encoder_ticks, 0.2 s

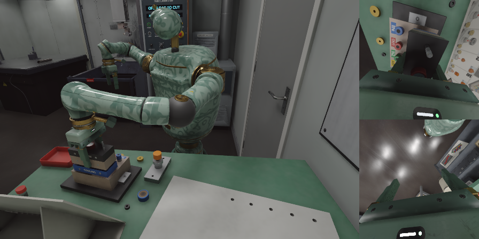R joints 37 102 -7 139 152 -117 85, 295 -361 185, 0 0 -100, 0 100 0, 110. L joints 96 32 -78 78 -138 124 127, 577 201 114, -1 0 -100, 82 57 -1, 56. Torso joints 290. Base. Camera 659 780 497, -54 -72 -44, -79 61 -2
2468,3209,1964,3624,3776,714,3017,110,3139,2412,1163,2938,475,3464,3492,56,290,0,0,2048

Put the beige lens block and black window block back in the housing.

2476,3210,1955,3625,3776,716,3015,110,3140,2413,1164,2940,475,3465,3493,46,290,0,0,2048
